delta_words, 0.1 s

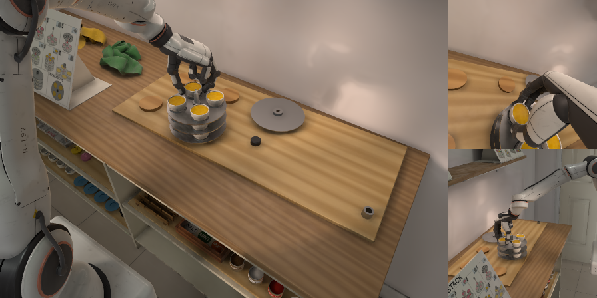R -90 537 813, 0 100 0, 93 0 36, 47, tips 21 32 176, 34 100 178, 9 100 177, -15 61 79, -31 60 72. Base. Camera 1514, 1 70 71, 100 -1 0

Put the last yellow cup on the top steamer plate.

R right 1 up 1 close 14t500504500i500498500m500498500r500500500l501500500 B500500500
